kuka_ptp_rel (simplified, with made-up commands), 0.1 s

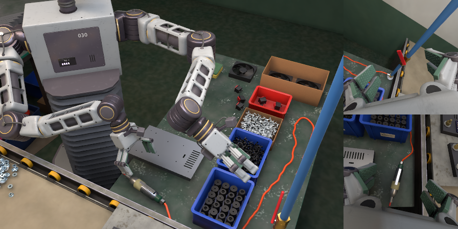R joints 59 4 -62 92 -140 88 32, 581 170 171, 39 30 -87, 61 -79 1, 112. L joints 99 39 -91 66 -144 81 122, 839 441 383, 59 64 -50, 76 -22 62, 112. Torso joints 248. Camera 1363 113 1170, -70 15 -70, 23 97 -1

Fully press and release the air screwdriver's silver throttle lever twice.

END
